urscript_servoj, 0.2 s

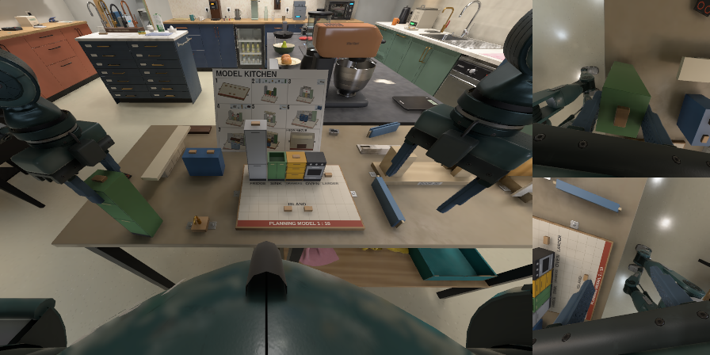R joints 135 70 -111 131 115 -96 119, 310 -264 231, 1 0 -100, -86 -51 -1, 82. L joints 108 78 -95 123 100 -99 -55, 350 334 182, 0 0 -100, 98 -18 0, 52. Torso joints 449. Base. Head 0 47. Camera 109 0 466, 68 0 -73, 0 -100 0
servoj([2.3538, 1.2168, -1.9376, 2.2896, 2.0029, -1.6755, 2.0844]) # right
rq_move(66) # right
servoj([1.8926, 1.3695, -1.6510, 2.1474, 1.7523, -1.7358, -0.9643]) # left
rq_move(135) # left
set_torso([0.449])
set_base([0.000, 0.000, 0.0000])
set_head([0.0008, 0.8187])

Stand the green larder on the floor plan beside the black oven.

servoj([2.3541, 1.2188, -1.9378, 2.2903, 2.0023, -1.6759, 2.0835]) # right
servoj([1.9582, 1.3422, -1.6287, 2.1171, 1.8115, -1.7982, -0.9550]) # left
rq_move(158) # left
set_base([0.000, 0.000, -0.0002])
